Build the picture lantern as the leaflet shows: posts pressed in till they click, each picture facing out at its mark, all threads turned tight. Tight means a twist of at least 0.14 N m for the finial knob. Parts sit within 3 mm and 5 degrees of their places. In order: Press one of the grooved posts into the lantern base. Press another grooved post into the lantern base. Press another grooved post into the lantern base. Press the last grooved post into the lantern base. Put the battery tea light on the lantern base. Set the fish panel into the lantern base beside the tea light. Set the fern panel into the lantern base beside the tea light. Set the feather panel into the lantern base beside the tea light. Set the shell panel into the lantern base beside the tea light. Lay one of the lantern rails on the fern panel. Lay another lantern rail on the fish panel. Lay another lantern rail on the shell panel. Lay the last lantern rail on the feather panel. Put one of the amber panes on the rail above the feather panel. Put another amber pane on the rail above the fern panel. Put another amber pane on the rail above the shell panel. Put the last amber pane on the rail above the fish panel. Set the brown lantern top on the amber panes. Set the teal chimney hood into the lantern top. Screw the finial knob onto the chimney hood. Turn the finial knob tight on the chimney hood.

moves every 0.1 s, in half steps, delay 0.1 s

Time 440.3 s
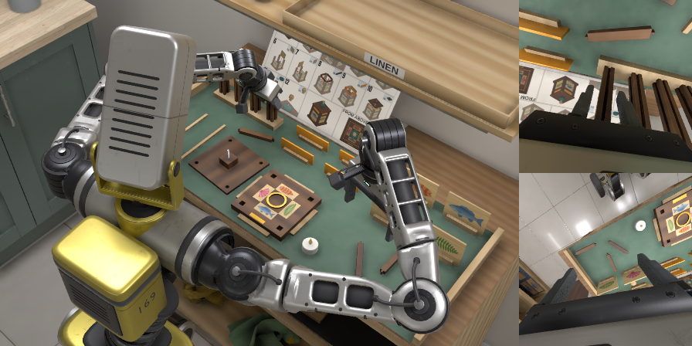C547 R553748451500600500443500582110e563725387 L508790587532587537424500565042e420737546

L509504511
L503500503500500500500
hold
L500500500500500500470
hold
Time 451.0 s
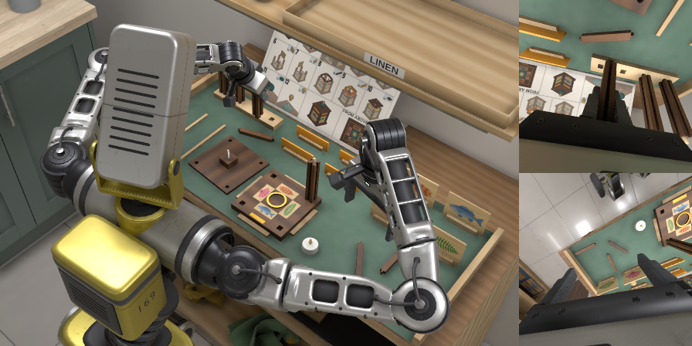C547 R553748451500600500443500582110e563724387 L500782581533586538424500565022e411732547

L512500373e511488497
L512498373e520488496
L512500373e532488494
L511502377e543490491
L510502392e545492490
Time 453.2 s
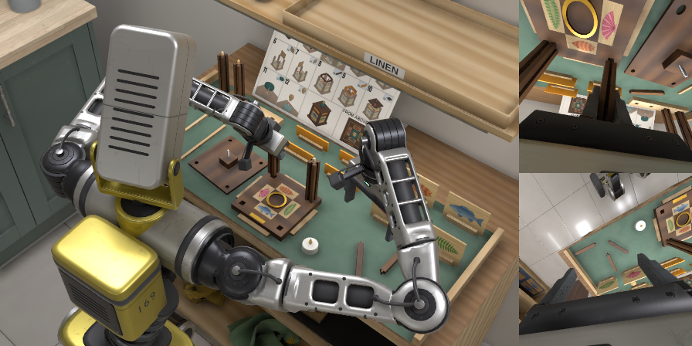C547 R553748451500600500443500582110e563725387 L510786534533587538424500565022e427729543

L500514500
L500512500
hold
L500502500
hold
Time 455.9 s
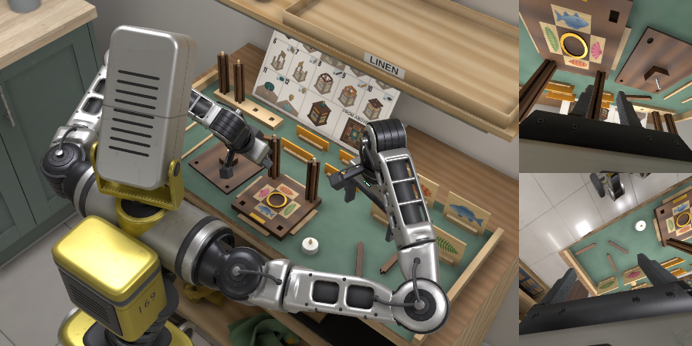C547 R553748451500600500443500582110e563725387 L498786528533587538425500566042e420728545

L460502575
L468502597
L473504613
L475504622
L476502625e456506498
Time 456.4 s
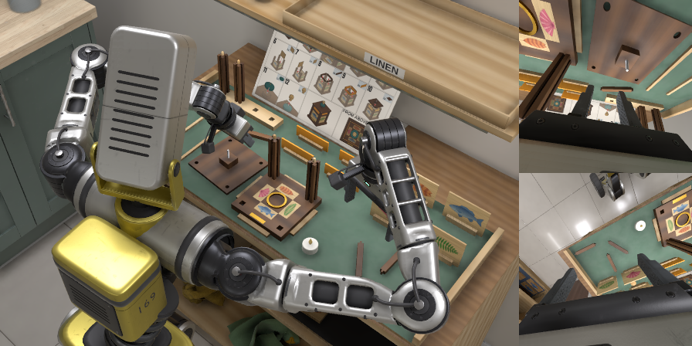C547 R553748451500600500443500582110e563725387 L488786550533587537425500566042e401730547

L478502623e473500498
L478502623503498499500
L477502621
L480502607
L483502589
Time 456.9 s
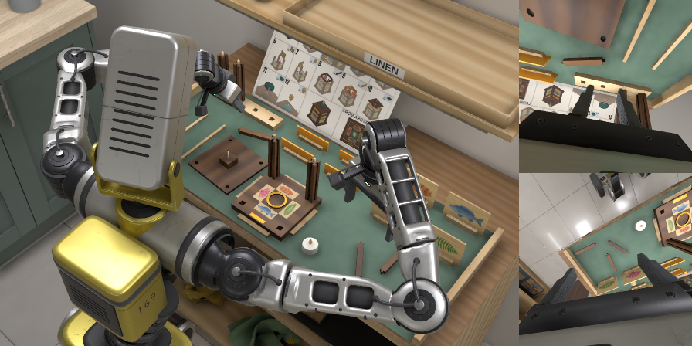C547 R553748451500600500443500582110e563725387 L482786583533587537424500565042e394732547

L489500564
L493500542
L496500520
hold
L500500500
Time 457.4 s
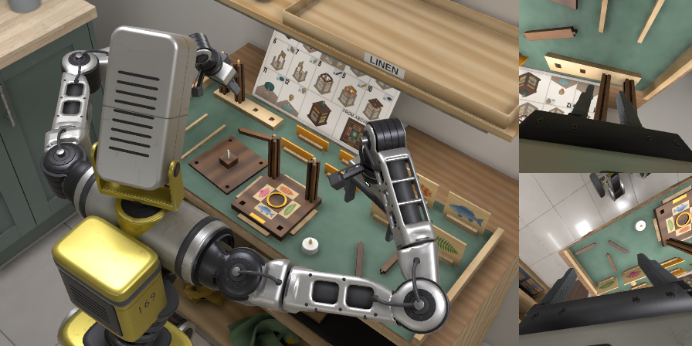C547 R553748451500600500443500582110e563725387 L479787599533587537424500566042e396734547

hold
hold
L513508513
L523514525
L530516531
L531512533e549502499
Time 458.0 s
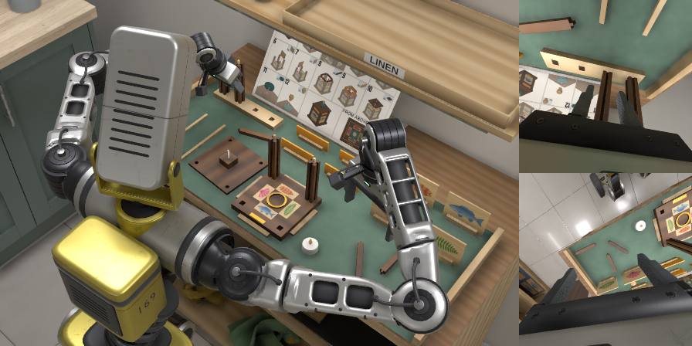C547 R553748451500600500443500582110e563725387 L482789603533587538424500565042e399735548

L526508530e546504500
L520506523502498501488e535504497
L509506511
L503500503500500500500
hold
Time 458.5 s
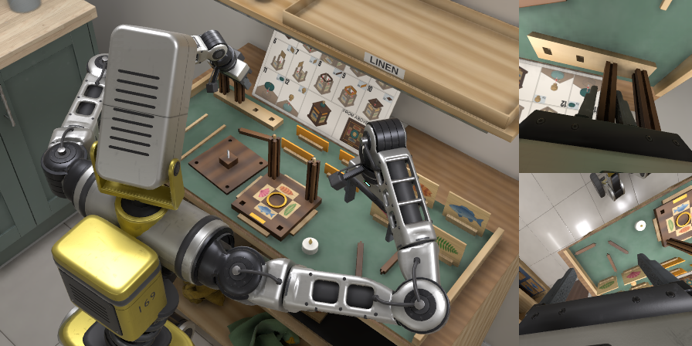C547 R553749451500600500443500582110e563725387 L487791609532587538424500565030e410736548

L499498502500500500470
L500500500
L500500500
hold
L500498500
L500484500
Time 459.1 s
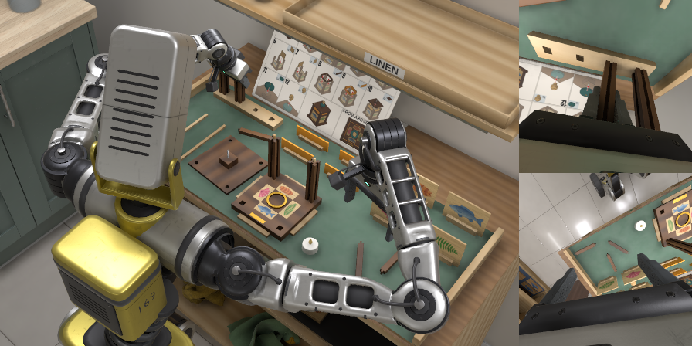C547 R553748451500600500443500582110e563725387 L487791609532587538424500565022e410736547

L499468497
L500464481
L502472461
L507478429
L508484398
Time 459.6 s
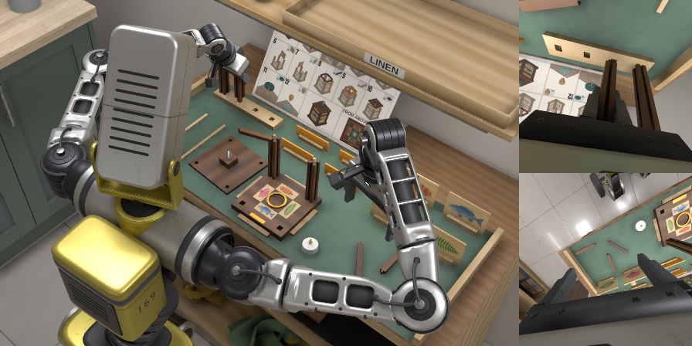C547 R553748451500600500443500582110e563725387 L487784604532587538424500565022e407733548

L510488379
L510494375e480480498
L510496373e492480497
L510496373e507484498
L510496373497500501500e520486498
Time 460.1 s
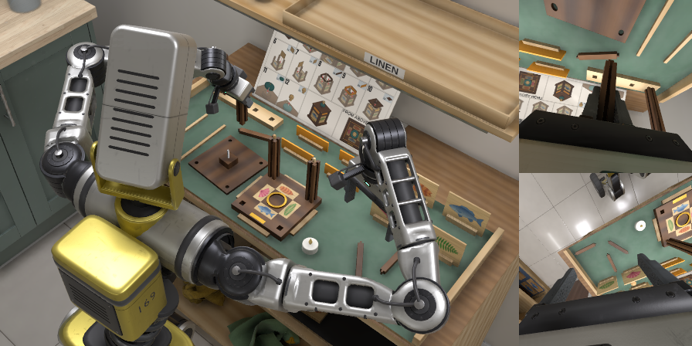C547 R553748451500600500443500582110e563725387 L490781573532586538424500565022e400728547

L513494372e530482497
L513496372e544480495
L517496373
L526498376
L537498380
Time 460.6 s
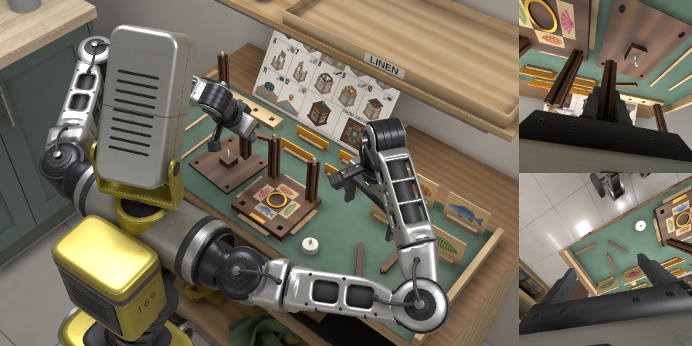C547 R553748451500600500443500582110e563725387 L493779539532587538424500565022e410723546

L547498383
L553498385e611488458
L555498390e607490449
L553500397e599494442
L543504415
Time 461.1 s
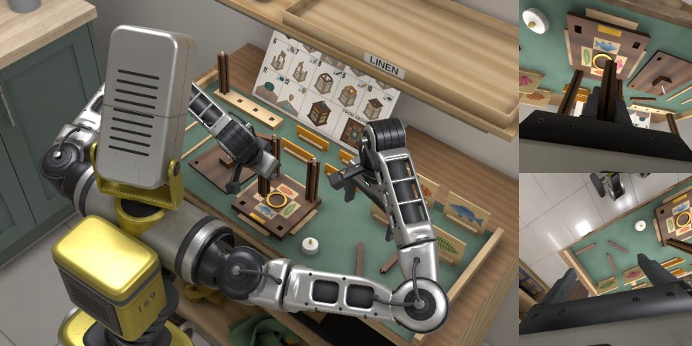C547 R553748451500600500443500582110e563725387 L506779507532587538424500565022e438721537

L532510435501502498500
L519516460
L510520482
hold
L500504500
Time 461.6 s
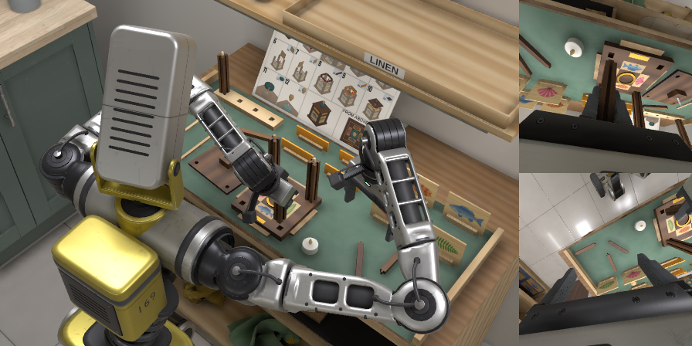C547 R553748451500600500443500582110e563725387 L513782492532587538424500565022e452722527

L500500500
hold
hold
L500512500
L500524500
L500526500
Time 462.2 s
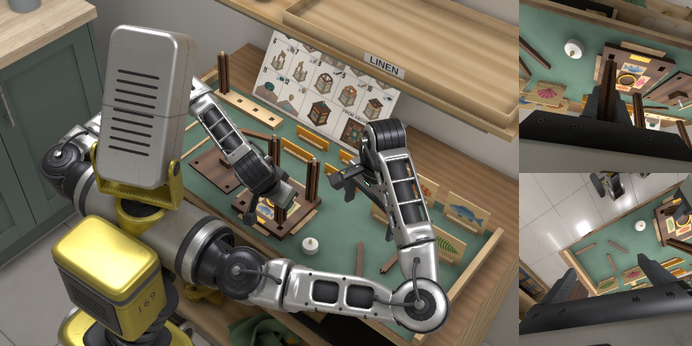C547 R553748451500600500443500582110e563725387 L513784492533587538424500565022e452723527

L499520502
L499514502
L500512500
L500508500
L500504500
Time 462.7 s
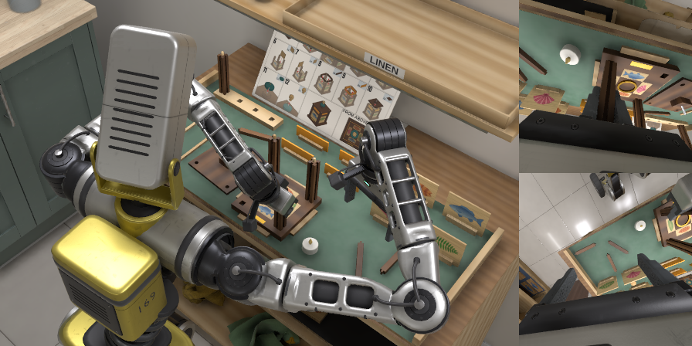C547 R553748451500600500443500582110e563725387 L513789492533587538424500565022e453726527

hold
hold
L500514500
L500530500
L500538500
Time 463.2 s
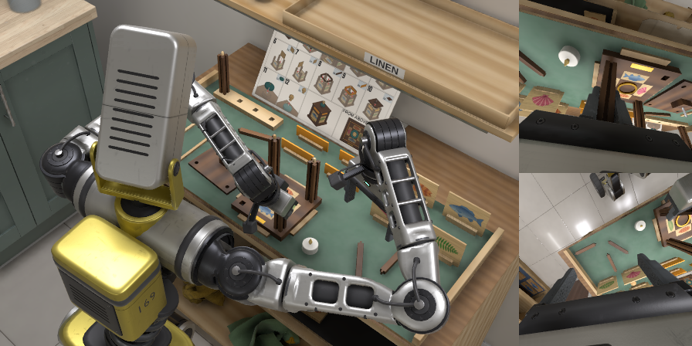C547 R553748451500600500443500582110e563725387 L513790492533586538424500565022e453727527

L500546500e508518494
L500542500
hold
hold
hold
L500524500
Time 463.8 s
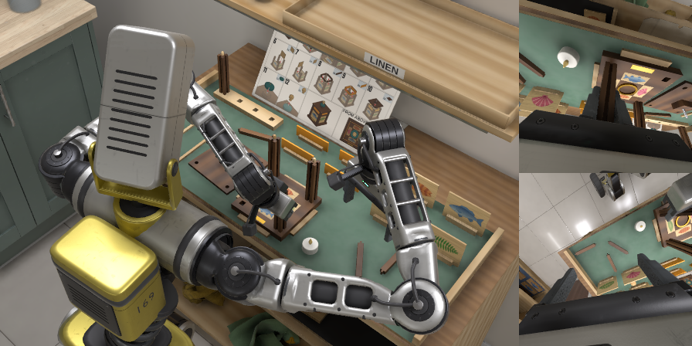C547 R552748451500600500443500582110e563725387 L513791492534586539424500565022e453727527

L500508500497500503520
L500504500
hold
hold
L498502499
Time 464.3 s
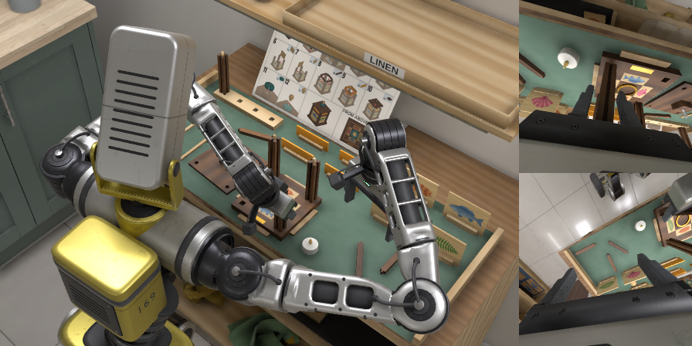C547 R553748451500600500443500582110e563725387 L513791492533587538424500565042e453727527

L488492486
L476482471
L470476465
L466478470
L458486488
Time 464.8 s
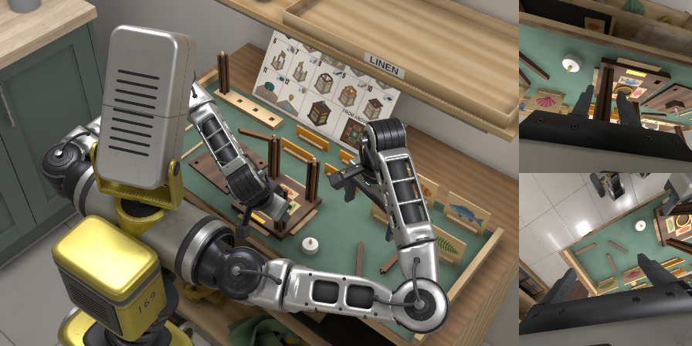C547 R553748451500600500443500582110e563725387 L509788487533587538424500565042e454725526

L449492508500502500500e475488519
L448496529e457486534
L453498548e444492543
L459502575499500502500e421498554
L464502598e398498559
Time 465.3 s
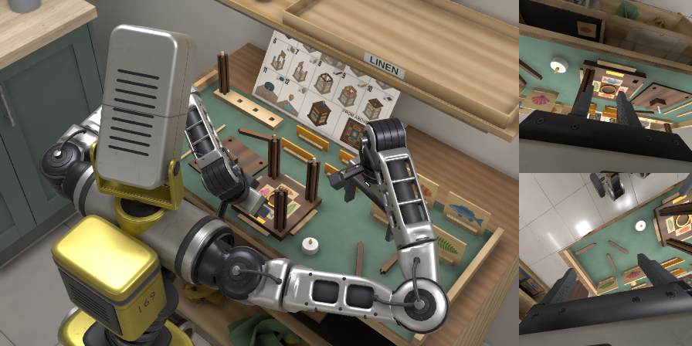C547 R553748451500600500443500582110e563725387 L496785491533587537425500566042e445723533

L469502612e385500555
L471502619
L473502622
L473502622
L473502622
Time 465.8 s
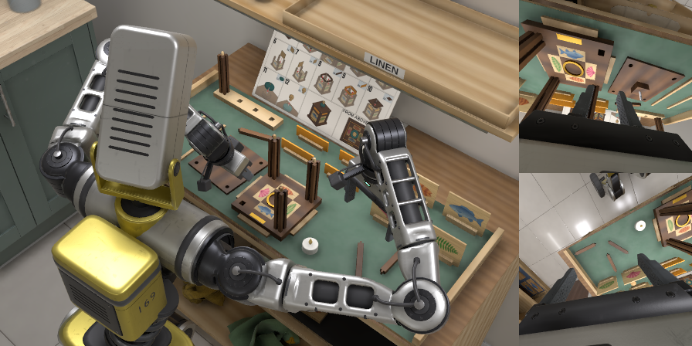C547 R553748451500600500443500582110e563725387 L488786521533587537425500566042e415724546

L473502622e408506504
L473500622e423504498
L473500622e434508495
L471502621500498500500e451514494
L471502621e464508494
